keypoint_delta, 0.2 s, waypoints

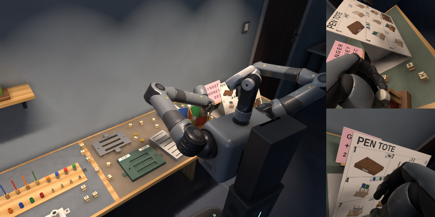R 507 770 1264, 1 100 -1, 11 1 99, 15, tips 17 31 124, 25 63 125, 6 62 125, -13 41 66. L 308 868 1207, 0 100 0, -64 0 -77, 16, tips 17 -31 123, 25 -63 124, 6 -64 124, -14 -43 56. Base. Camera 1012, 1 57 82, 100 -2 0

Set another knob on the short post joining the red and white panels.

R500500500500500496501501505t500500500i500500500m500500500r500500500 L511507522510501514492500490t503477491i499512496m500513495r500500500 B500500500
